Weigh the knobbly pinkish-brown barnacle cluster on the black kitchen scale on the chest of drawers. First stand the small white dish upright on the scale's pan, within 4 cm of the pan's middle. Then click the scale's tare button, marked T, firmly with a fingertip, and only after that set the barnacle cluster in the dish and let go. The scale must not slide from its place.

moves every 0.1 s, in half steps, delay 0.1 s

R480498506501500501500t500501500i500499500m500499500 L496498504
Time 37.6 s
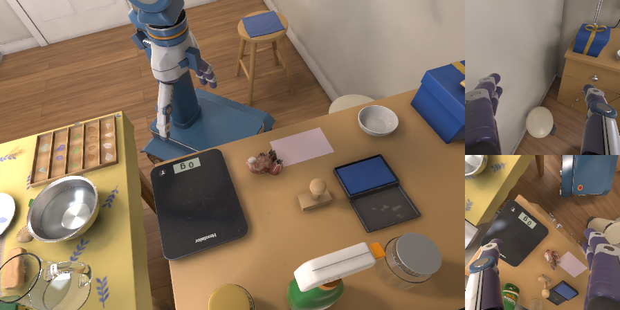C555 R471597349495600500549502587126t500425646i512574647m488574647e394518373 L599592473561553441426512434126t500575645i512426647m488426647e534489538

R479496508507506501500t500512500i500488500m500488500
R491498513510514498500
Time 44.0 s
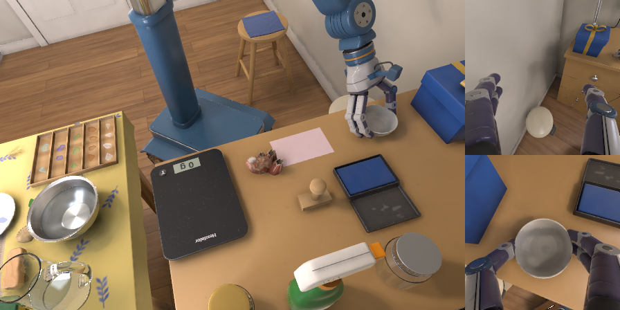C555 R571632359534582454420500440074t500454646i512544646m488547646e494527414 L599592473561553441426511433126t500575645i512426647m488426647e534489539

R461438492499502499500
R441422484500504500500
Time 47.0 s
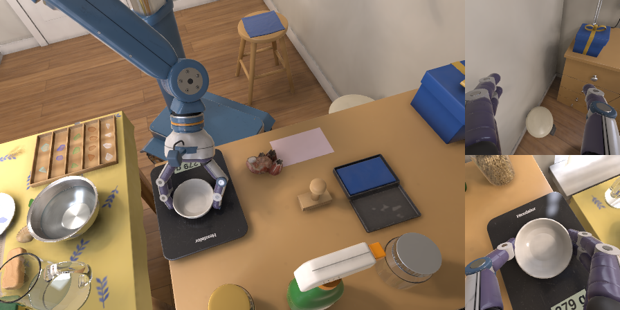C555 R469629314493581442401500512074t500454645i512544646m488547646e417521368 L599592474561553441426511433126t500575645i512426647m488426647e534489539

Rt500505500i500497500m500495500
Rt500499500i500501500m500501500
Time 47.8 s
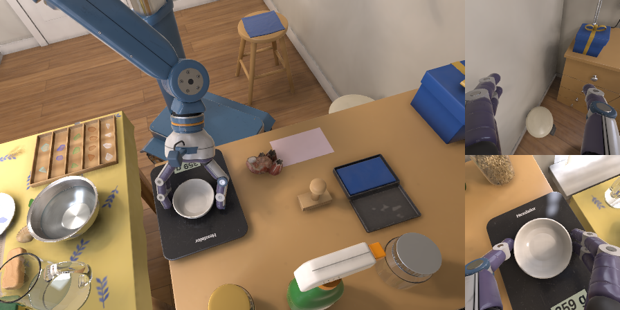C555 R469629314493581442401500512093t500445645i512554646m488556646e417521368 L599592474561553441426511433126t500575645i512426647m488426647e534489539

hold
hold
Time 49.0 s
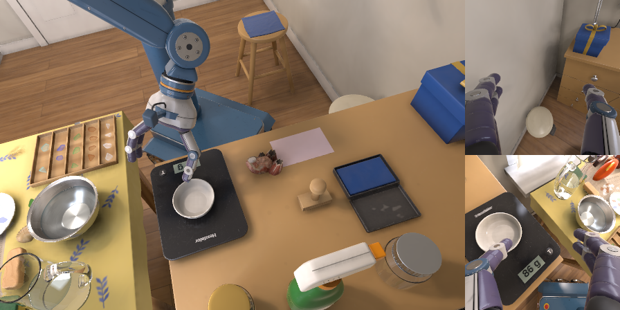C555 R450617333456578456413476544098t500442646i512557646m488557646e412516370 L599593473561553441426511433126t500575645i512426647m488426647e534489539

R420512560506528522500
R432522546503516514500
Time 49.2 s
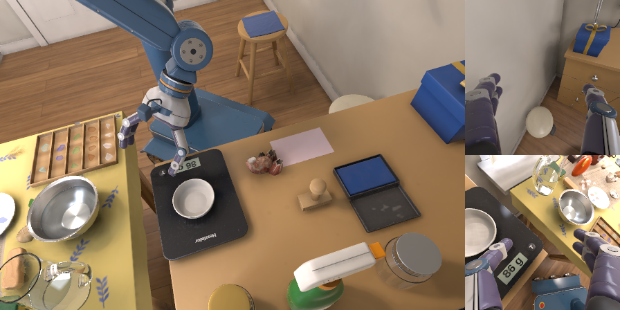C555 R443619339446575463420468552098t500442646i512557646m488557646e414517369 L599592473561553441426511433126t500575645i512426647m488426647e534489539

R449524532
R465516517
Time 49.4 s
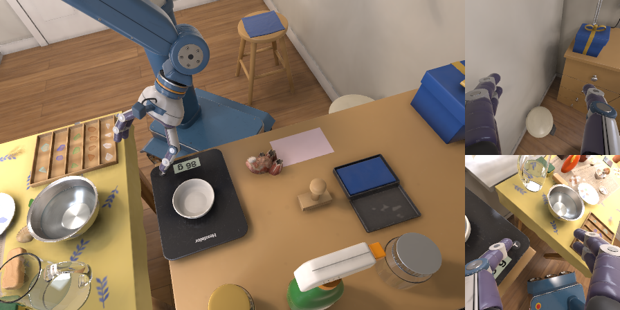C555 R439622343443574464422467554098t500442646i512557646m488557646e412520368 L599592473561553441426511433126t500575645i512426647m488426647e534489539

R476506508501502501500
hold
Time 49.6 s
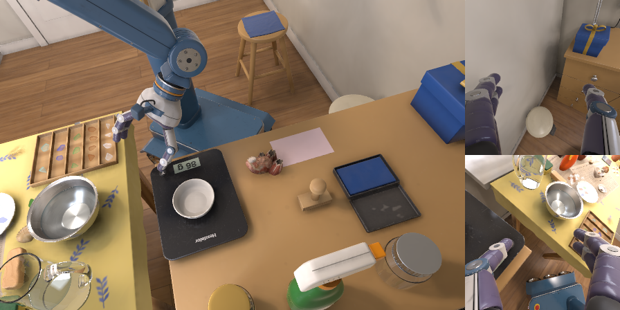C555 R438624343443574465423466554098t500442646i512557646m488557646e411521368 L599592473561553441426511433126t500575645i512426647m488426647e534489539

hold
hold
hold
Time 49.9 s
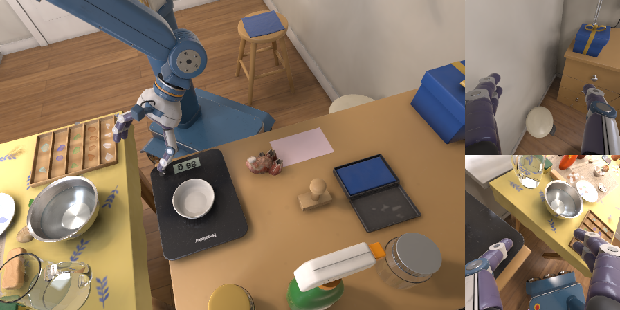C555 R438624344443574465423466554098t500442646i512557646m488557646e411521368 L599592473561553441426511433126t500575645i512426647m488426647e534489539

R483492501
R482492502
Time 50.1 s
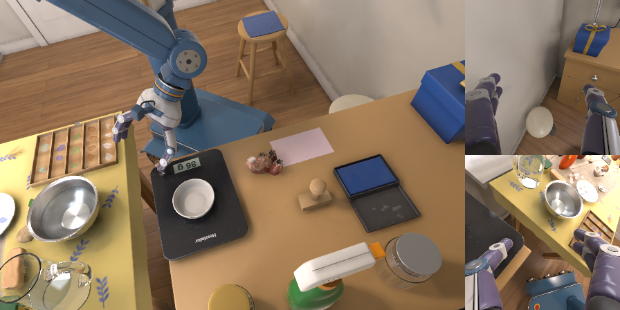C555 R438624343443574465423466554098t500442646i512557646m488557646e411521368 L599592473561553441426511433126t500575645i512426647m488426647e534489539

R482492502
hold
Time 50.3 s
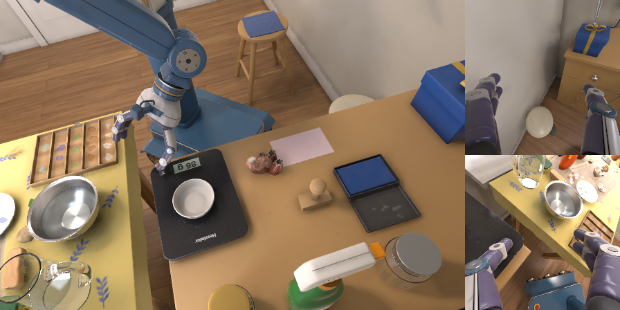C555 R438623344443574465423466554098t500442646i512557646m488557646e410522368 L599592473561553441426511433126t500575645i512426647m488426647e534489539

hold
hold
R483496501
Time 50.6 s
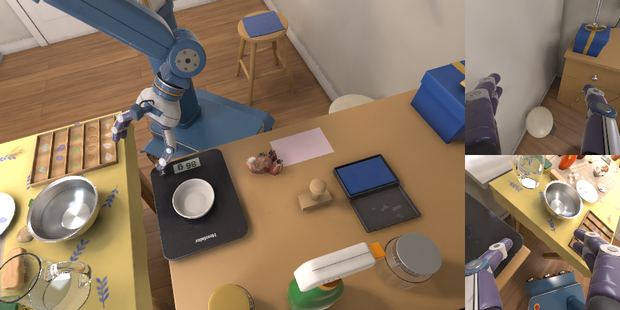C555 R438623344443574465423466554098t500442646i512557646m488557646e410522368 L599592473561553441426511433126t500575645i512426647m488426647e534489539

R483500501
R484502499
